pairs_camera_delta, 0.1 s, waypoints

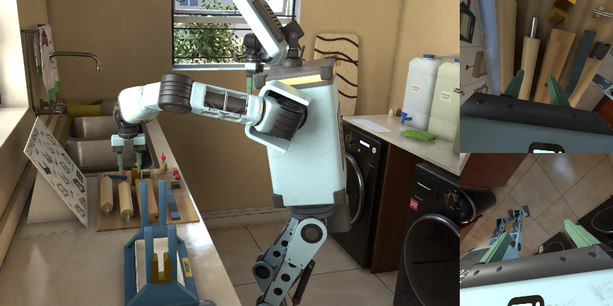R 100 -285 1993, -2 95 31, 26 -30 92, 110. L -346 56 1549, -2 95 31, 98 -5 22, 49. Base. Camera 666, 3 -95 -31

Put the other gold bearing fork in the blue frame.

R: position x=+0 y=+0 z=+1 rotation rx=-0.1 ry=-0.1 rz=+0.2 | L: position x=+0 y=+0 z=+0 | base forward=+13 left=-47 turn_left=+0.0
